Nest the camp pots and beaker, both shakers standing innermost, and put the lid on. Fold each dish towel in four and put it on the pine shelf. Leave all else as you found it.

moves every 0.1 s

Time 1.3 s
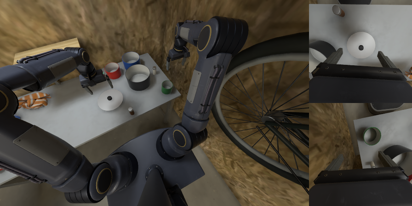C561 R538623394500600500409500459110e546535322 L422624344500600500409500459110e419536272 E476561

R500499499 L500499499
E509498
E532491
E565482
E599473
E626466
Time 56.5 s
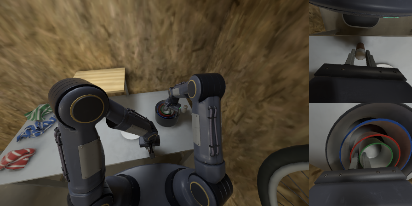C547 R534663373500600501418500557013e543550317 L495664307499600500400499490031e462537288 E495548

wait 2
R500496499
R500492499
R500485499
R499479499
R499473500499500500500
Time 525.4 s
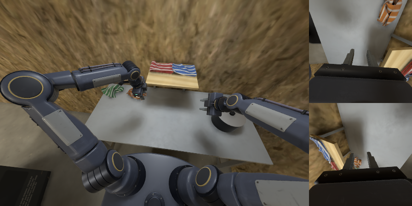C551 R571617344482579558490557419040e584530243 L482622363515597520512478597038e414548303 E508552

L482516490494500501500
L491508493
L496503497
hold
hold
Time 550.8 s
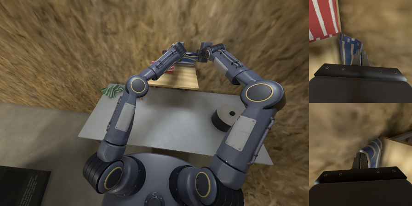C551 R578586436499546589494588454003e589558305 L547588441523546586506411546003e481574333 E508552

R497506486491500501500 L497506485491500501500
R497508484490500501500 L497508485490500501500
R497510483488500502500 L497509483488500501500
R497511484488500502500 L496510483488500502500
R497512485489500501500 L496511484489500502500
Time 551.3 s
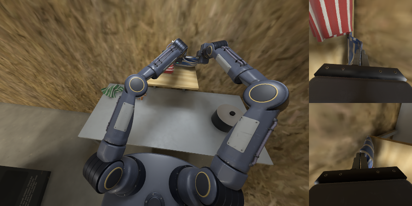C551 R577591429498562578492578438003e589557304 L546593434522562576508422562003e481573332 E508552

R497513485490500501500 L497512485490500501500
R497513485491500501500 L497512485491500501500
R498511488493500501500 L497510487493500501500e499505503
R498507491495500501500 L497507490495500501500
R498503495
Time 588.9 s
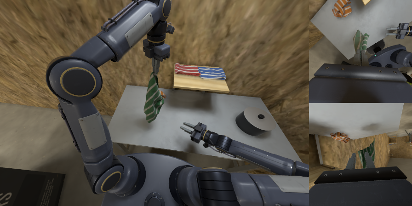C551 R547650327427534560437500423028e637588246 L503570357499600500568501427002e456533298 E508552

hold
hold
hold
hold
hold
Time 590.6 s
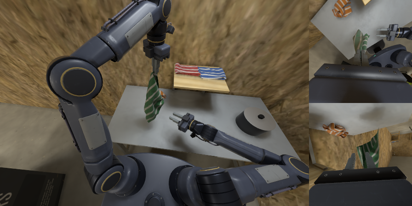C551 R530643341428531562435500424031e637620264 L503570357499600500568501426002e456533298 E508552

R477495518501501501500
R479500516
R481503515
R481505514
R483506513
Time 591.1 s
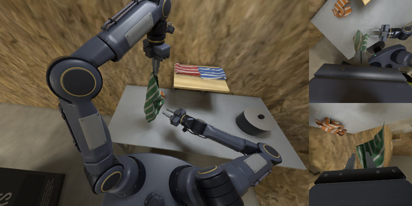C551 R518643350428529563434500425031e630631279 L503570357499600500568501426002e456533298 E508552

R485506512e487515518
R489504509
R493502505
R496500501
hold
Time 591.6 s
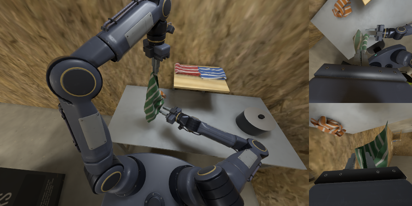C551 R513645355428530563434500425031e626636285 L503570357499600500568501426002e456533298 E508552

hold
hold
R498500500
R497501502
R494502504
R491502506
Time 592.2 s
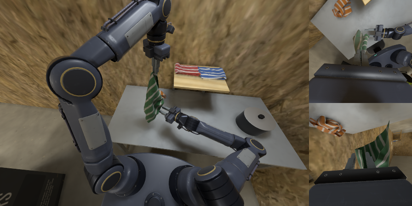C551 R512645356428529563434500425031e625636287 L503570357499600500568501426002e456533298 E508552

R489503508
R489503509
R490503508e490508510
R490502507
R493502506
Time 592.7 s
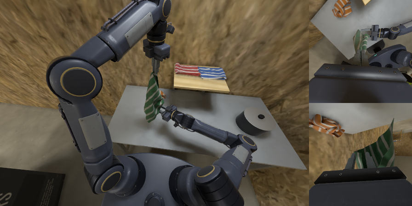C551 R507647361428530563434500425031e620640292 L503570357499600500568501426002e456533298 E508552

R495501503501500500500
hold
hold
R500499500
hold
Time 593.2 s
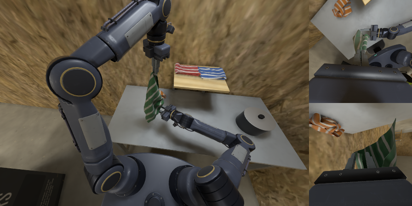C551 R506648361428529563434500425031e619641293 L503570357499600500568501426002e456533298 E508552

R500499499500500500497
R499500499
hold
R499500500
R500499500500500500487
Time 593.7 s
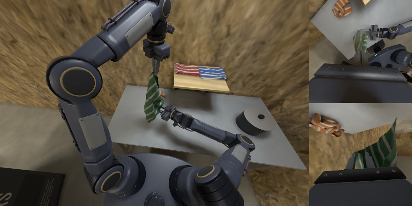C551 R506648362428529563434500425021e619640293 L503570357499600500568501426002e456533298 E508552

R500499501
R500499501500500500494
hold
R499500500500500500495
R499500500
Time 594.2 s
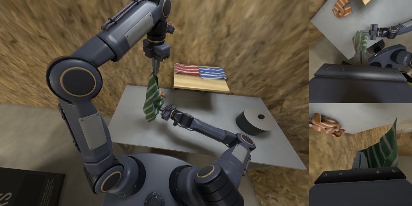C551 R506648362428529563434500425002e619640293 L503570357499600500568501426002e456533298 E508552

hold
R500499500
hold
hold
hold
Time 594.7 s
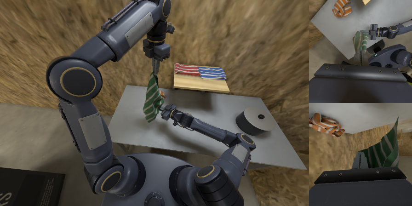C551 R506648363428529563434500425002e619639294 L503570357499600500568501426002e456533298 E508552

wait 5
R500499499500499499500 L499500499500501500500
R502498499499499498500 L499500499500504500500
R504497498499499497500 L498501499500509500500
R506496497498499497500 L497501500500513500500
R507495497498498496500 L497502500500516499500
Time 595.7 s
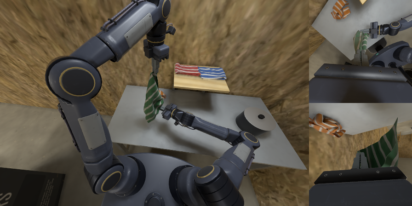C551 R508647362428532562435501424002e621633294 L502571358499600500559501419002e456533298 E508552

R508495497498498495500e508469502 L497502500500518499500
R507495497498497495500e507470501 L497503500500518500500
R508495497498497496500e506467500 L497502501500518500500
R508495498498498496500e504463501 L498502501500518500500
R508496497498498495500 L497502500500518500500
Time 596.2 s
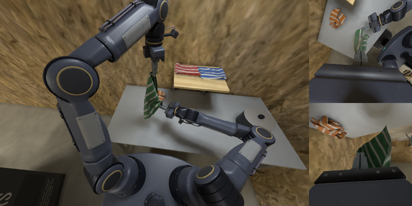C551 R512645361429540557438503421002e625616295 L501572358500600500531500405002e454534299 E508552

R508496496498497495500 L497503500500518500500
R508495497498497495500e499454499 L497503500500518500500
R508495497498498495500e495451499 L497502500500518500500
R508495497498498495500e493447497 L497502500500518500500
R507496496498497496500e487443497 L497502500500518500500
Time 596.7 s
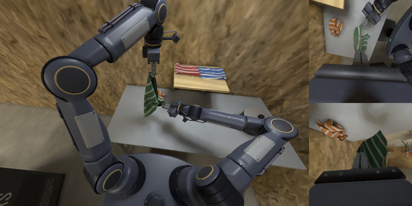C551 R517643360430549553442505419002e624593294 L500574359500600500499500400002e452534300 E508552

R508495497498497496500e481440496 L497503500500518500500
R508496497498498495500e473436496 L497503500500518499500
R508496497498498495500e464434496 L497502500500518499500
R507496496498498495500e457437496 L496502501500518500500
R508494497498498495500e454444494 L497502500500518500500
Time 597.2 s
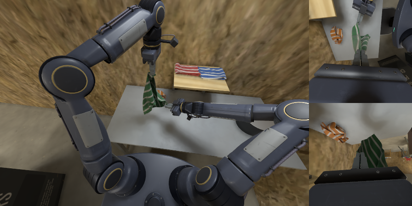C551 R521641359432555549445506416002e610562291 L499575360500600500470500405002e451535301 E508552

R509493498499498495500e459456493 L497503500500518500500
R509493497498497495500e465466492 L497503500500519500500
R509495497498498495500e473476493 L498504501500518500500
R510495498497498495500 L498505501500518500500
R509494498498497495500 L497506500500519500500
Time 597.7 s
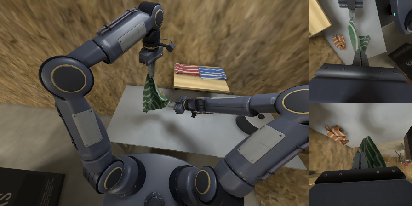C551 R526638358435563544449508414002e593545287 L498577361500600499439500421002e449535302 E508552

R509494498498497495500 L497506500501519500500
R509494498498497494500 L497506500501519500500
R509493498497497494500 L497505501500519500500
R508494499497498495500 L497506500500518500500
R509494499497498495500 L498506500500519500500
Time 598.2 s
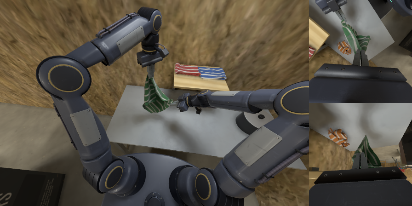C551 R531635358440570538454509411002e586539283 L497581361500600500416500446002e447536302 E508552

R509494498498497495500 L498506500500519500500
R509493498498497494500 L498505500500517499500
R506495498 L498504500500511499500
L498501499
R500500499
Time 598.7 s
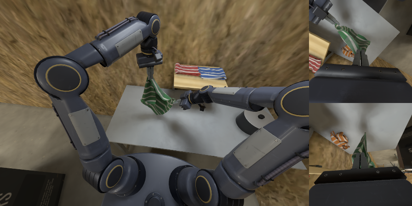C551 R534632358444575534458509410002e582536281 L496583362501600500406501467002e446536303 E508552

hold
hold
hold
R503497499499499498500 L499502499500508500500
R507495499498498496500 L498504500500515500500
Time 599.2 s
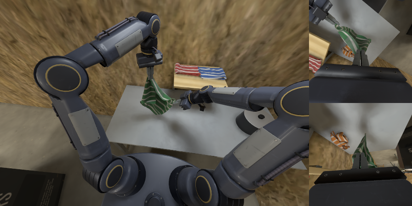C551 R535632358444576533458509410002e582536281 L496584362501600500405501470002e445536303 E508552

R509493498498497495500 L497506501500519500500
R510493498498497494500 L497506501501519500500
R510493498498497494500 L498506500501518500500
R510493499497498495500 L498506500500519500500
R509493498497498495500 L498506500500519500500
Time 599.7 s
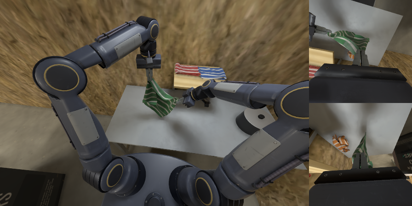C551 R540629357450582528463509407002e579534279 L495587363501600500400501503002e444537304 E508552

R509493498498497495500 L497507500500519500500
R509493498498497495500 L497506500500518500500
R509493499498497495500 L497506500501518500500
R509493499497497494500 L497507501501519500500
R509492499497498494500 L497508501501519499500
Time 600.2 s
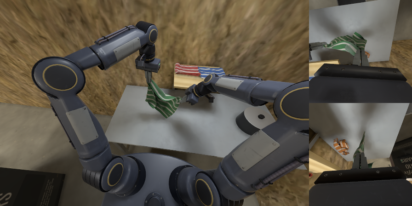C551 R544626357456587522468508406002e578533278 L494590363500600500405500532002e441538305 E508552

R509492498498498494500 L498508501501519498500
R509492499498497495500 L498508500501519498500
R510492499498497495500 L498509500501519499500
R510491499497498495500 L497509500501518499500
R510491498498498495500 L498509500501519499500
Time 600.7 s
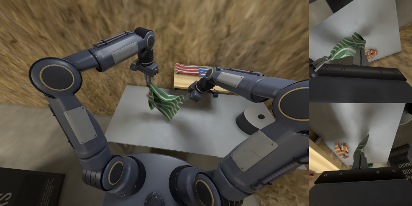C551 R550622357464592516473507404002e576533277 L493596364503600501423502564002e439539305 E508552

R509492499498497495500 L497508500501519498500
R509492499498497494500 L498509500501519498500
R509491499497497494500 L497509501501519499500
R509491499497497495500 L498509501501519499500
R510492499497497495500 L498509500501519499500
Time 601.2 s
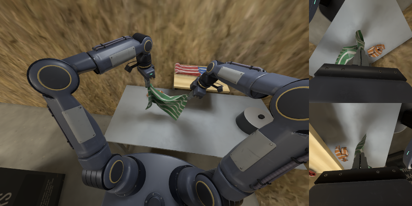C551 R555618357473596511478505402002e575533278 L492600365506600501449502586002e436541306 E508552

R509492499498498495500 L498509500501518498500e492506506
R509491499498498494500 L497509500501519498500
R509491499498497494500 L497509500501519498500
R510492499498497495500 L497509500501519499500
R510492498498497495500 L498509500501519499500
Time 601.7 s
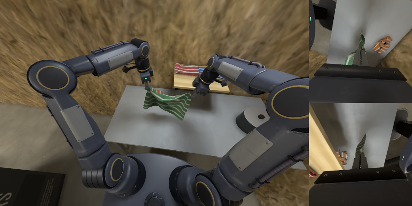C551 R560614357482598506483503401002e574533279 L490606366509600500480502598002e432543308 E508552

R510491499497498495500 L498508500501518499500
R509491499497498495500 L498508500501518499500
R508492499498498495500 L498508500501517499500
R506495498499498496500 L498506500501512499500
R504496499499498498500 L499503499501507499500
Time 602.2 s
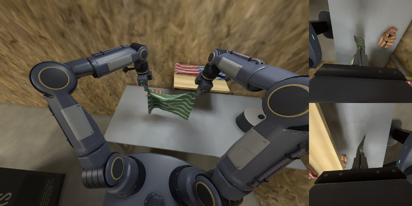C551 R564610357490599502487500401002e573533280 L489610366510599499509500600002e430545310 E508552

L499501499500504499500
hold
L500499499
hold
hold
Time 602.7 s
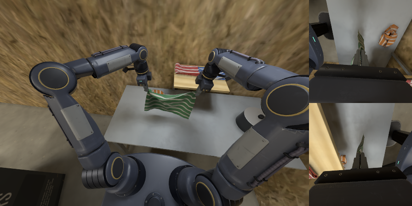C551 R565610357490600501488500401002e572533280 L489610366511599498513500599002e429546310 E508552

hold
hold
R501499498 L501499499
hold
hold
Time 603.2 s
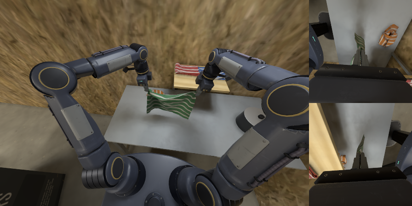C551 R565610357490600501488500401002e573533280 L490610366511599498513500599002e430546310 E508552

hold
hold
hold
hold
hold
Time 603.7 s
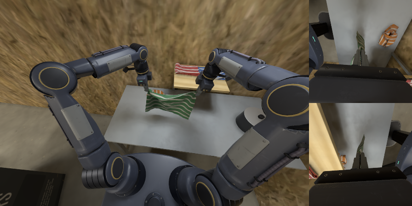C551 R565610357490600501488500401002e573533280 L490610366511599498513500599002e430546310 E508552

hold
hold
hold
hold
hold
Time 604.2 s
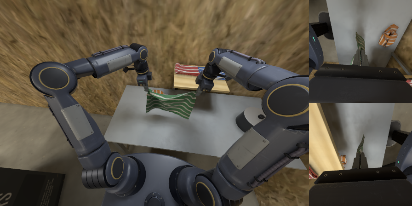C551 R565610357490600501488500401002e573533280 L490610366511599498513500599002e430546310 E508552

hold
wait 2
R500500499 L499500499
R501501499 L498500499500500501500
R503502498500501499500 L496501500501500502500
R505502497500501498500 L495501500501500502500
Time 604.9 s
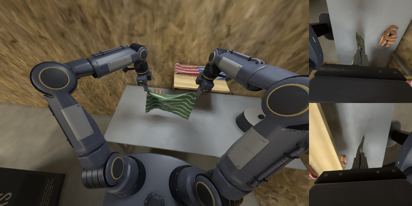C551 R565610357490600501487500401002e573533280 L489611367510600498513500599002e430545310 E508552

R506502497 L494502500501500502500
R506502497500500498500 L493502500500500502500
R506502498 L494502500500501502500
R505501498 L494501500
R504501498500500499500 L495501499501500501500
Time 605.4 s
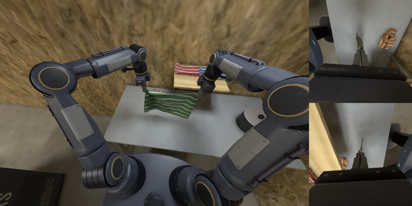C551 R568612356493600501487500401002e573533280 L486612367507600499513500599002e429545310 E508552

R504501498 L496501499501500501500
R503501499500500499500 L496501499
R504501499 L496501499500500501500
R503501499 L497501499
R499499499 L501499499500500500500
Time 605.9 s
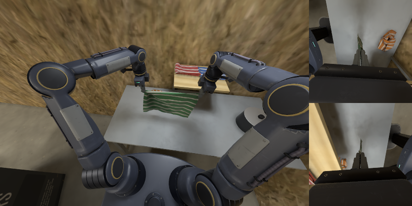C551 R570613356494600501487500401002e573533280 L484613367506600499513500599002e429545309 E508552

L501498499
hold
hold
hold
hold
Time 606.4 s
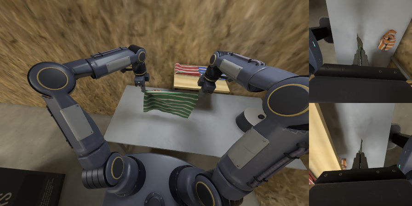C551 R570612356494600501487500401002e573533280 L484612367506600499513500599002e429545309 E508552

hold
hold
R501501500 L500502501500500501500
R501504503 L500505503
R501510508 L501510508
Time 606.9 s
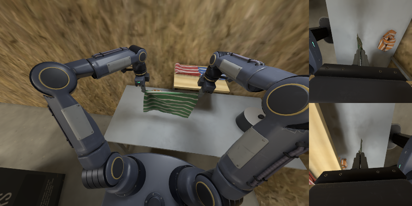C551 R570613357494600501487500401002e573533281 L485613368505600499513500599002e429546310 E508552

R501515511500499499500 L501515512
R502519511 L501519512
R502520507 L501520508501500501500
R500519498501500500500 L500518498
R499518489502500500500 L498518489502500500500
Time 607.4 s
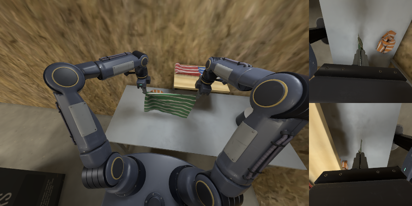C551 R570621361495600501487500401002e572536287 L485622372504600500513500599002e431549315 E508552

R498517482502500499500 L496517482
R497516479502500499500 L497517479502500500500
R497517478502500500500 L497517478502501500500
R498517479 L497517479
R498517479502500500500 L497517479502500500500
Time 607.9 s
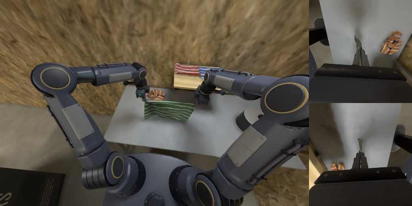C551 R569631353495600504487503401002e574534281 L484631364505600503513497599002e427547310 E508552

R497517479 L496518479
R497517478502500499500 L496517479502500499500
R497517479 L497516479
R497517478502500500500 L497517478502500500500
R498517479 L497517479502500500500
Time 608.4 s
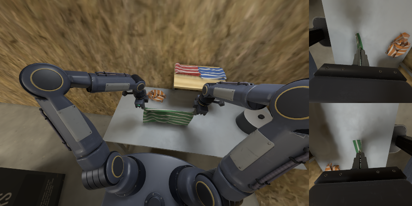C551 R567641341496600507487507401002e575532277 L482641352505600506513493599002e426544306 E508552

R498517478501500500500 L497517479
R498516479 L497516479501500500500
R497515478 L496516479
R497515477 L496515477e498501500
R497515477 L496515477499501500500e498502501
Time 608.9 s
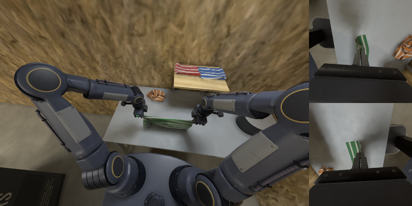C551 R566650331496600508487508401002e575532275 L481650342505600508513492599002e425543305 E508552

R497515478499500500500 L497514478498500500500e500502502
R498514478 L497514478
R498514478498500500500 L497514477499500501500
R497514477 L496514477498501501500
R497514477498500500500 L496515478
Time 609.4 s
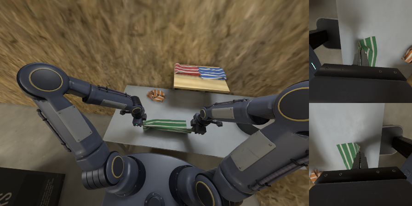C551 R565657320496600506487505401002e575532276 L479657331505600505513494599002e426544305 E508552

R497514477 L496515477498500500500
R498514478499500500500 L497514477
R498515477498500500500 L497514477499500500500
R497515477 L497514478499500501500
R497514477498499500500 L496515478498500501500
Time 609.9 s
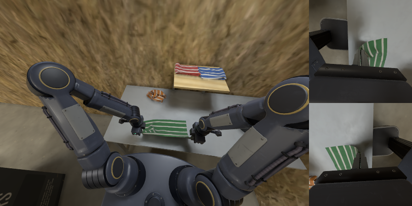C551 R564665309496600503487503401002e573533281 L478665320505600502513497599002e429544308 E508552

R497514478 L496515478
R498513479499500501500 L496514478499500500500
R498513480499500500500 L497512480499500500500
R499509485499500500500 L498509485
R499506490 L498506490
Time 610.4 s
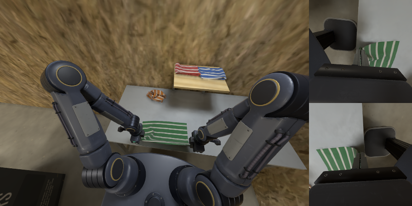C551 R562672299495600501488500401002e571536287 L477672310505600500512499599002e433547313 E508552

L499502495499501501500
hold
R500499499 L500499500500500500500
L499500499
hold
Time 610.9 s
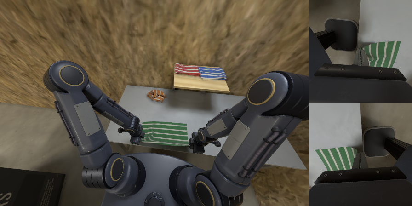C551 R562673298495600501488500401002e570536288 L477673309505600499513500599002e434547314 E508552

hold
hold
R501499502 L500498500
R501497505500499500500 L501497501500499500500
R502495511500498501500 L501495503500498500500
R503493517500497501500 L502493505500497499500
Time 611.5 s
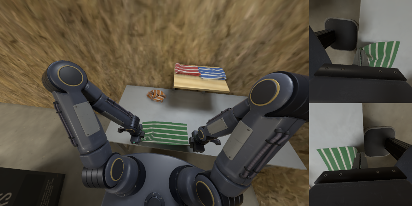C551 R562672300495600501488500401002e572536287 L477672310505600499512500599002e433546313 E508552

R504492522500496501500e508499494 L503491506500497498500
R504491523500496501500e506500496 L503491506500496498500
R503492524499496501500e507501499 L503492508500496499500
R503494524499497501500e508503503 L503494510498497499500
R502498524497498500500e505506509 L502497514496498499500
